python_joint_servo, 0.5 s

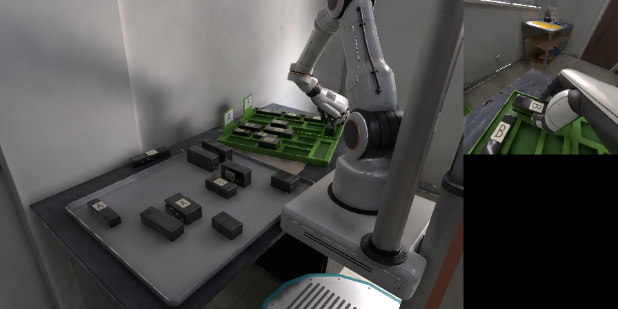R joints 37 32 105 -72 70 148, 409 -488 51, 16 -41 -90, -94 -34 -1, 18, tips 21 39 176, 21 93 177, 10 64 89, -14 60 80, -31 59 72. Torso joints 427. Camera -193 732 573, 62 -63 -46, -71 -70 0
arm.servo_j([0.641, 0.552, 1.825, -1.260, 1.226, 2.575])
arm.gripper.move(0.018)
arm.move_thumb(0.021, 0.039, 0.176)
arm.move_index(0.021, 0.093, 0.177)
arm.move_middle(0.010, 0.064, 0.089)
arm.move_ring(-0.014, 0.060, 0.080)
arm.move_little(-0.031, 0.059, 0.072)
torso.move(0.427)

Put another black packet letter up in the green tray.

arm.servo_j([0.641, 0.574, 1.830, -1.269, 1.203, 2.614])
arm.gripper.move(0.003)
arm.move_thumb(0.023, 0.076, 0.163)
arm.move_index(0.027, 0.058, 0.164)
arm.move_ring(-0.015, 0.061, 0.079)
arm.move_little(-0.030, 0.059, 0.073)
